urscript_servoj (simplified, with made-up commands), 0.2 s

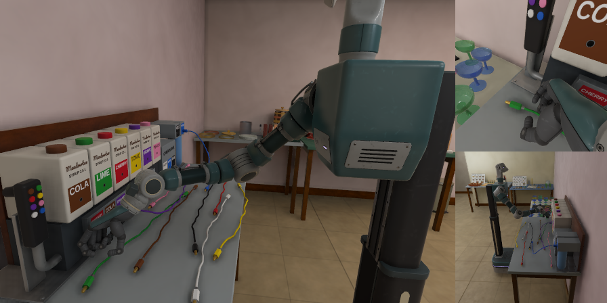R joints 42 17 -52 73 44 -46 37, 629 62 865, -8 45 -89, 98 19 1, 17, tips 17 24 106, 17 69 108, 6 44 74, -10 40 66, -21 39 59. Torso joints 781. Base. Camera 260 577 1290, 10 -97 -23, -99 -11 3
servoj([0.7256, 0.3035, -0.9150, 1.2806, 0.7652, -0.7977, 0.6416])
rq_move(210)
set_thumb([0.017, 0.024, 0.106])
set_index([0.017, 0.069, 0.108])
set_middle([0.006, 0.044, 0.074])
set_ring([-0.010, 0.040, 0.066])
set_little([-0.021, 0.039, 0.059])
set_torso([0.781])
set_base([0.000, 0.000, 0.0000])

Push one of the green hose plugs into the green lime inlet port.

servoj([0.7235, 0.3029, -0.9152, 1.2808, 0.7630, -0.7982, 0.6433])
rq_move(209)
set_index([0.016, 0.070, 0.108])
set_middle([0.006, 0.044, 0.075])
set_little([-0.021, 0.039, 0.060])
set_base([0.000, 0.000, -0.0001])
